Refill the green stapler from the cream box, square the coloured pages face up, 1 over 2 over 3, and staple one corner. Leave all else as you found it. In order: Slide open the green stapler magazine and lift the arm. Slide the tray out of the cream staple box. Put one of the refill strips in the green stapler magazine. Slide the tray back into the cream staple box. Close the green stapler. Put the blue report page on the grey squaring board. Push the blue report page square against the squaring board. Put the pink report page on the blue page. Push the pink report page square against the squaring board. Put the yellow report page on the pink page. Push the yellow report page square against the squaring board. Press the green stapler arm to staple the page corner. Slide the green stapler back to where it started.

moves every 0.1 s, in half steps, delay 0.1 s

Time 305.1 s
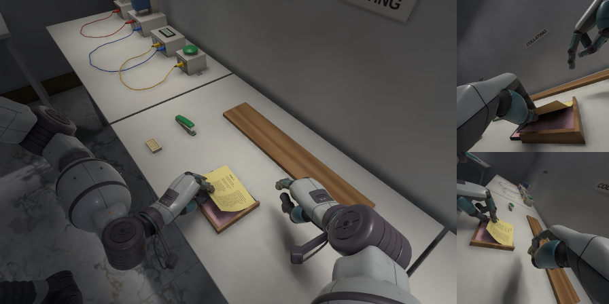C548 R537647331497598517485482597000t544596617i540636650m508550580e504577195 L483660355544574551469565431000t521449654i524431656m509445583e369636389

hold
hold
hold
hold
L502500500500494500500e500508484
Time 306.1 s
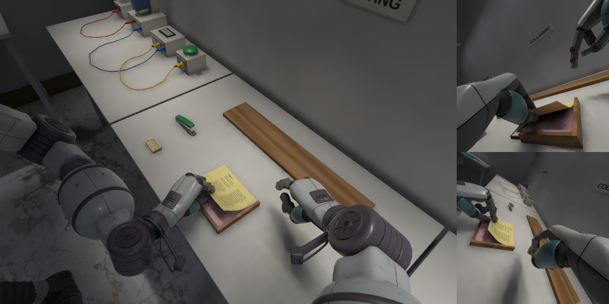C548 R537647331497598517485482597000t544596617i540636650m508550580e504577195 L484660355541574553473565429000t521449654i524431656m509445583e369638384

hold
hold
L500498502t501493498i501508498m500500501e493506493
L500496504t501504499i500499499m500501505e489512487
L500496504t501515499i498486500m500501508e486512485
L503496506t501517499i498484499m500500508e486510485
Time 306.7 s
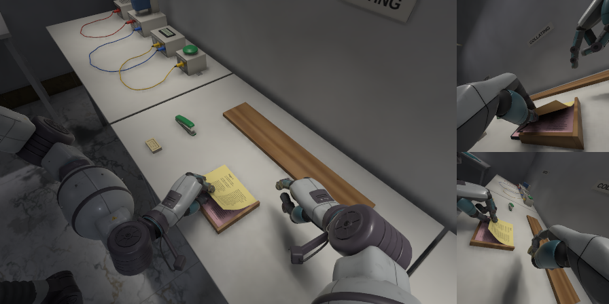C548 R537647331497598517485482597000t544596617i540636650m508550580e504577195 L484659356541574553473565429000t521452654i525433656m509446586e367640382

L503494506t500515499i498485498e486510485
L500496502t500507500i500494499e486512481
L493484493i500498500m500500501e481518474
L486472483e476522464
L480470480e469524459
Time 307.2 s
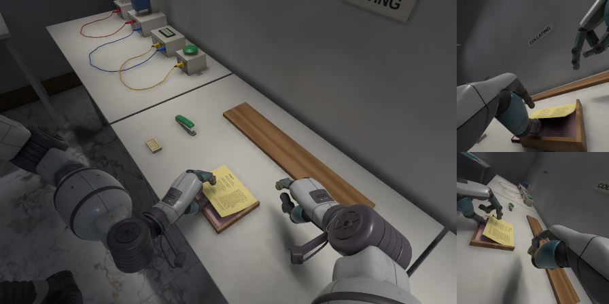C548 R537647331497598517485482597000t544596617i540636650m508550580e504577195 L483657355541575553473565429017t521468653i523416655m509446593e362644377

L481468488500504500500e464520466
L478470504499514506500e451510493
L474470519497524512500e445494534
L471468529498530514500e449478566
L472468533498530516500e453468580
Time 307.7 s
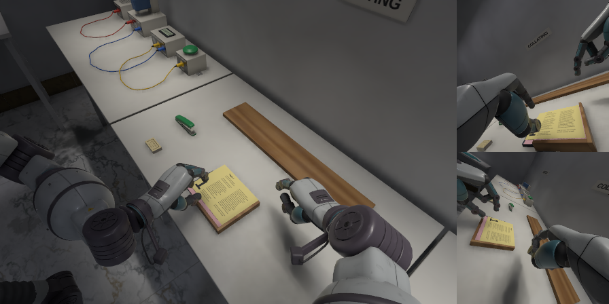C548 R537647331497598518485482597000t544596617i540636650m508550580e504577195 L477648355542578547461562432017t521468653i523416655m509446593e351645379

L471470531498532516500e455462582
L473468531496532517500e457458583
L473470531496530517500e457452583
L475470529496528515500e462450577
L484480518497518508500
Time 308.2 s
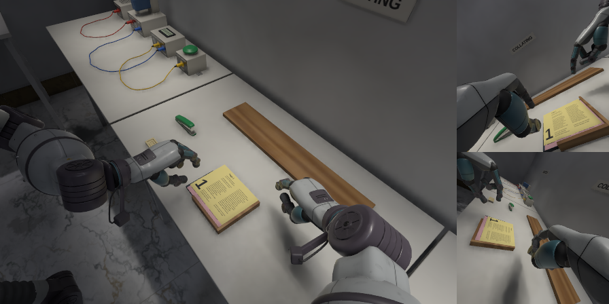C548 R537647331497598518485482597000t544596617i540636650m508550580e503576195 L470640363541585533435553445017t521468653i523416655m509446593e340633400

hold
L500500500
L500500500500500500500
R494502499 L500500500
R463516492
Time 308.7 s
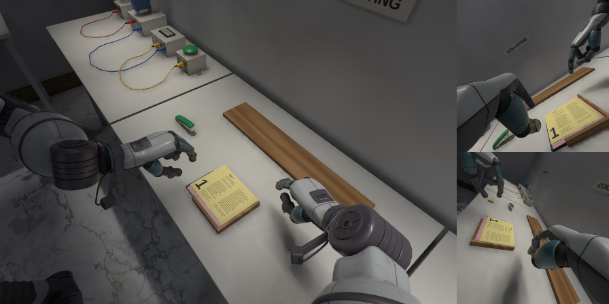C548 R537647331497598517485482597000t544596617i540636650m508550580e503577195 L468639364540586530430550449017t521468653i523416655m509446593e338632402

R428530484
R409536476
R407536474
R407538476
R411538478e485492472
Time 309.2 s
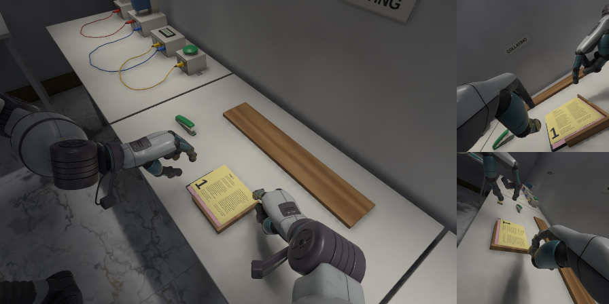C548 R517655326497598517485482597000t544596617i540636650m508550580e498576186 L468639364540586530431550449017t521468653i523416655m509446593e338632402

R424538482
R442540484
R465542492
R490538497
R500526500
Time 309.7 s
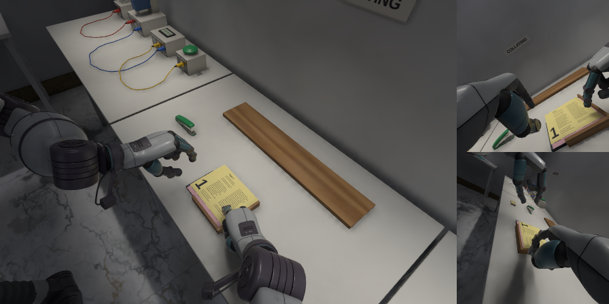C548 R502665322497598518485482597000t544596617i540636650m508550580e496578183 L468639364540586530431550449017t521468653i523416655m509446593e338632402

hold
hold
hold
R500502500
R500504500
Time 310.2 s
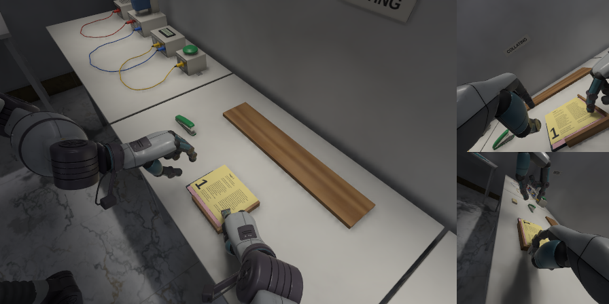C548 R502667322497598518485482597000t544596617i540636650m508550580e496578183 L468639364540586530431550449017t521468653i523416655m509446593e338632402

R500508500
R500508500
R498510500
R498510500
R500510500
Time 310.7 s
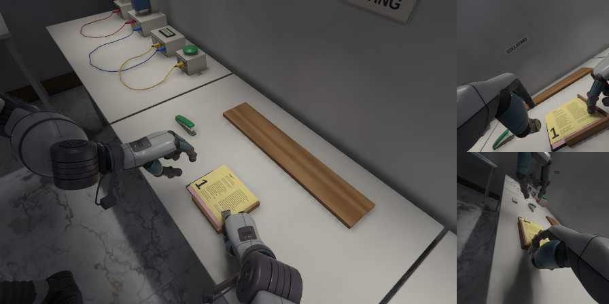C548 R502669322497598518485482597000t544596617i540636650m508550580e496579184 L469639364540586530431550449017t521468653i523416655m509446593e338632402

R502510500
R500500500
hold
Ri500498500
Ri500499500
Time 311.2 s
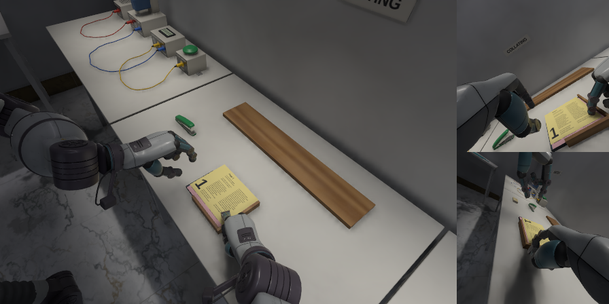C548 R502670322497598518485482597000t544596617i540637650m508550580e496580184 L468639364540586530431550449017t521468653i523416655m509446593e338632402

hold
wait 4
R500502498
R500502496
R497502492
R495502491i500498501
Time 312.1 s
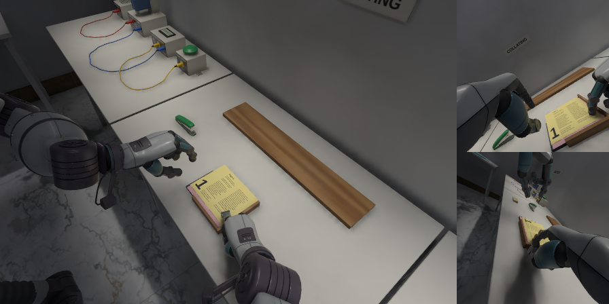C548 R502670322497598518485482597000t544596617i540637649m508550580e495579183 L469639364540586530431550449017t521468653i523416655m509446593e338632402

R495502491
R495500491
R495500491i500497501
R495502491
R495502491i500497501
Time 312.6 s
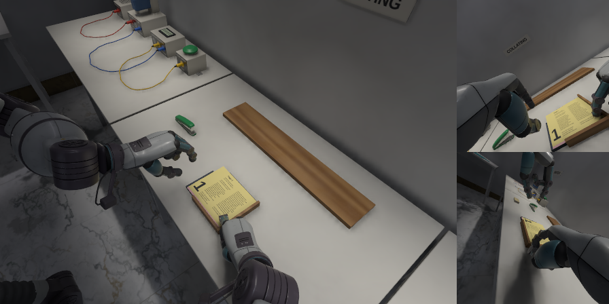C548 R501670319497598518485482597000t544596617i540637649m508550580e495578181 L468639364540586530431550449017t521468653i523416655m509446593e338632402

hold
hold
hold
R500496498
R500492500
R503492508i500497501
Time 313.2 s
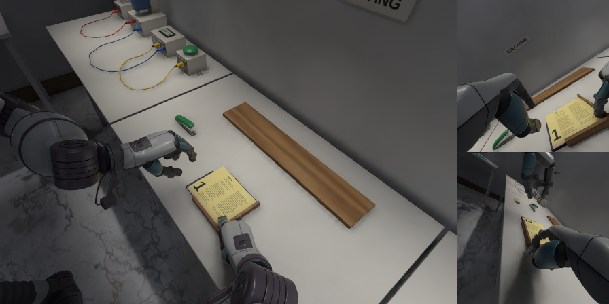C548 R500669318497598518485482597000t544596617i540636650m508550580e494577181 L469639364540586530431550449017t521468653i523416655m509446593e338632402

R504494518
R504496522
R504500520i500502500
R503502512i500502499
hold
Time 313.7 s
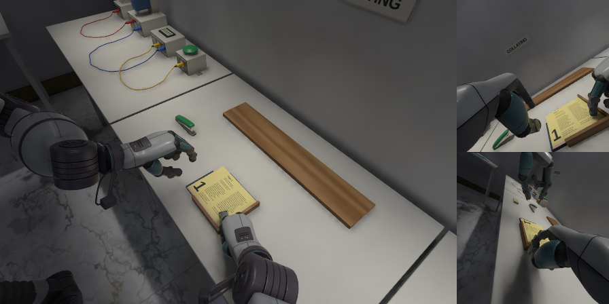C548 R501669322497598517485482597000t544596617i540635650m508550580e496580184 L469639364540586530431550449017t521468653i523416655m509446593e338632402

hold
hold
hold
R500504500
R500506500
R498508500
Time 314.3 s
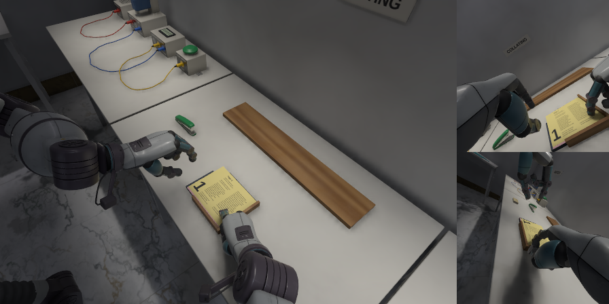C548 R501669323497598517485482597000t544596617i540636649m508550580e495580184 L469639364540586530431550449017t521468653i523416655m509446593e338632402

R500506500
R500506500
R500500500
hold
hold
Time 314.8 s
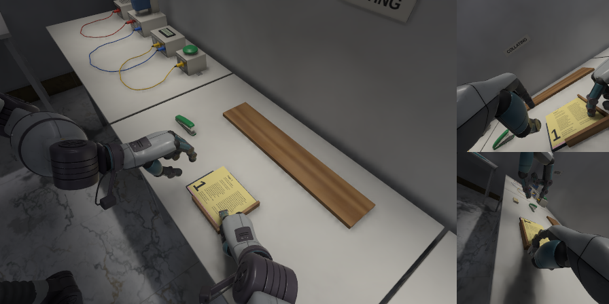C548 R501670323497598518485482597000t544596617i540636649m508550580e495580184 L468639364540586530431550449017t521468653i523416655m509446593e338632402

Ri500500501
hold
R500500500
hold
Ri500499500
R500502500
Ri500499500
hold
Ri499498500
R496502496
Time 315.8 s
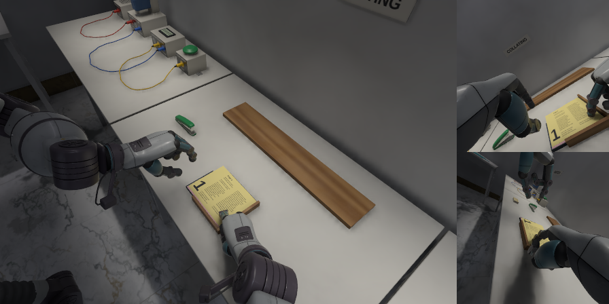C548 R501670323497598518485482597000t544596617i540637649m508550580e495580184 L468639364540586530431550449017t521468653i523416655m509446593e338632402

R493502493
R491502491
R491502493i501498501
hold
hold
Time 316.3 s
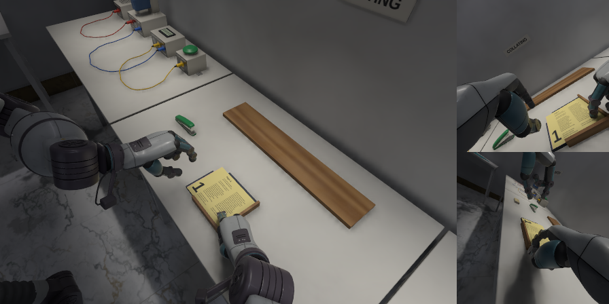C548 R499670321497598518485482597000t544596617i539636649m508550580e495580182 L468639364540586530431550449017t521468653i523416655m509446593e338632402

hold
R500490498 L483502542488500503500t500501500i500499500
R500480502 L463506585477500507500t500505500i499495500e426448559
R506470521494494497500i501500501 L454506610473500507500t500506500i499494500e408426575
R511466541487486495500i500501500 L454506608473498507500e410420573
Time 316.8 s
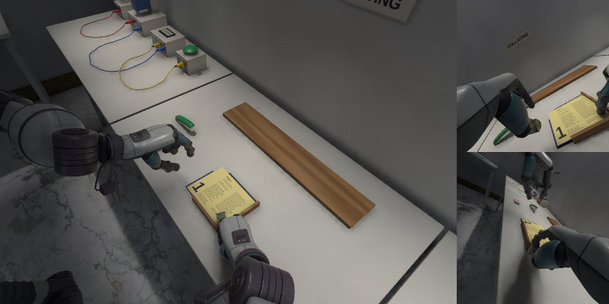C548 R499667321497598517485482597000t544596617i540635650m508550580e496579183 L464640374538590521429543444021t521470653i523413655m509446593e326623412

R521462562483480494500 L456508608471498507500e411414564
R526464572481476494500 L457508605471500507500e412408558
R527462577479476492500 L456508606471500507500e417404552
R525462578479476492500 L454508606473500507500e423402547
R525460578479474492500 L454508606473498507500e430402540
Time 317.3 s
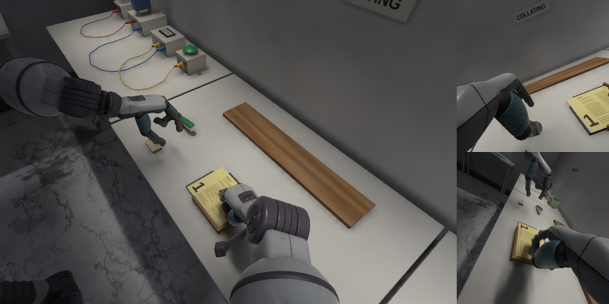C548 R505658338501600502466499594000t544596617i540636650m508550580e506583206 L452642401531595497428522435025t521474653i522410655m509446593e304599426

R525462578479474492500 L456510606473498507500
R525462578479474490500 L465508603475500507500
R520466574481476490500 L475512597479500506500
R509476563485484494500 L492512589
R493490549492492497500 L505514582
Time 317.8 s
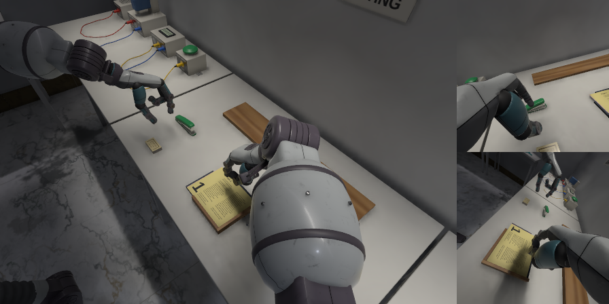C548 R511649357510598485446518582000t544596617i540636650m508550580e513582236 L442644427526594477427503431026t521474653i522410655m509446593e294582432

R482500538e503498546 L512516575
R478502535 L514512571
R476504535 L509508545
R475508531
R484502520
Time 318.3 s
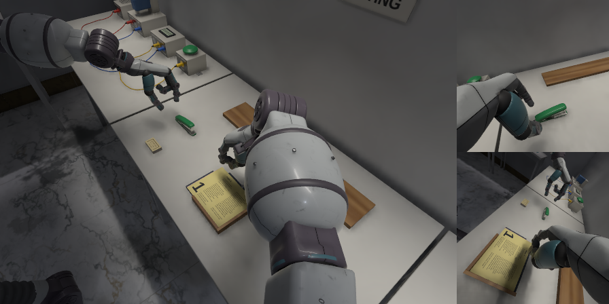C548 R506649367511598483444520581000t544596617i540636650m508550580e513583246 L445648443526594477427503431026t521474653i522410655m509446593e297581433

R495500507
hold
hold
R500500500
hold
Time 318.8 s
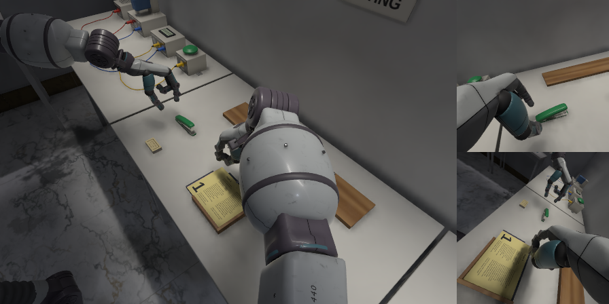C548 R505649368511598483444520581000t544596617i540636650m508550580e513584247 L445647443526594477427503431026t521474653i522410655m509446593e297581433

L502504500
L514520498500502500500
L526540497
L534550496500504500500
L532550496e534532496
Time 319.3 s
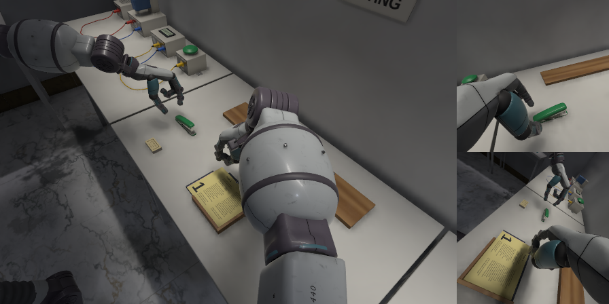C548 R505649368511598483445520581000t544596617i540636650m508550580e513584247 L449654442525594477426503433026t521474653i522410655m509446593e302587432

L522542498
L510536499
L504532498
L500528500
R500500500 L500520500
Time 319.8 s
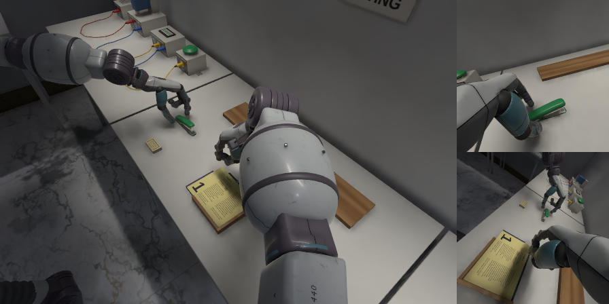C548 R505649368511598483445520581000t544596617i540636650m508550580e513584247 L452664442525594477426503433026t521474653i522410655m509446593e306592431

L500508500
hold
hold
Lt500496500i500503500
Lt500493500i501506500
Lt500493500i501506500
